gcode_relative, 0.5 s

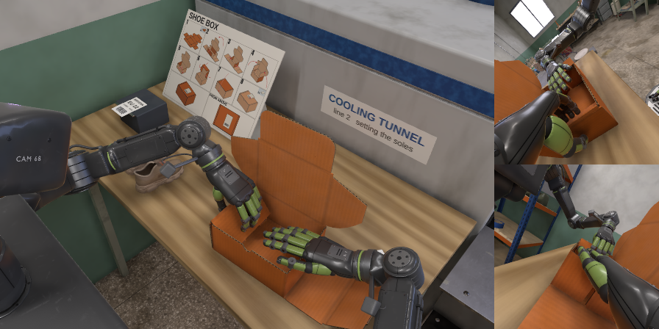R 457 -85 21, -27 43 -86, -16 87 48, 29, tips 52 105 74, 27 144 97, 4 153 102, -18 145 98, -40 122 85. L 453 97 57, 1 -10 -99, -10 99 -11, 41, tips 15 -22 124, 22 -77 125, 4 -78 125, -12 -74 122, -28 -75 109. Base. Camera 49 -343 770, 52 52 -67, 70 -71 0

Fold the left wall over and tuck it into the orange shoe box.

T1 G91 G1 X0.0 Y0.0 Z0.0 A0.0 B0.0 C0.0 S29.3
T1 M100 (little) 0.1 2.0 -2.7
T2 G91 G1 X-0.4 Y3.8 Z-3.5 A5.0 B0.6 C-0.1 S17.2
T2 M100 (thumb) 0.1 -4.7 -0.8
T2 M100 (index) 0.4 3.8 -0.1
T2 M100 (middle) 0.0 5.3 -0.7
T2 M100 (little) -0.1 4.3 0.0
